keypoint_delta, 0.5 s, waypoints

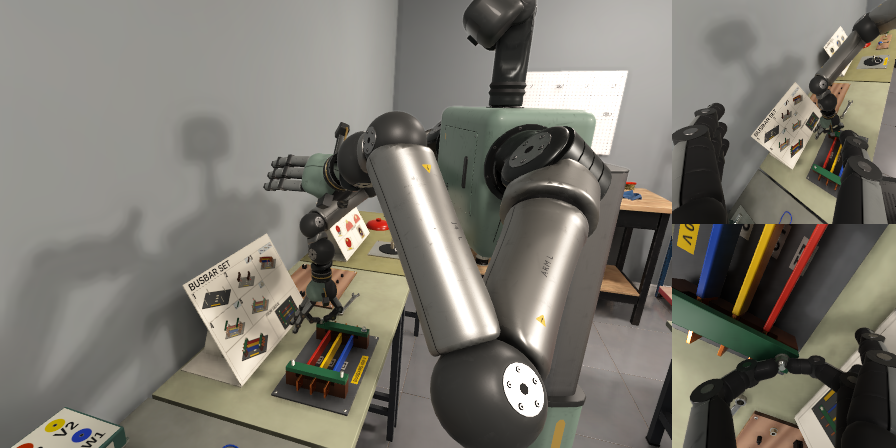R -39 649 1037, 0 100 0, -97 -1 -25, 8, tips 0 -15 128, 23 84 142, 0 10 129, -23 87 142. L -51 166 733, -39 37 84, 88 42 22, 126, tips 0 76 145, 23 -74 147, 0 -74 147, -23 -74 147. Base. Camera 1548, 0 31 95, 100 -1 0

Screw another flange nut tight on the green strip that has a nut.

R502513500493499492506499509t500517489i500494503m500473479r500502498 L498501500 B500500500
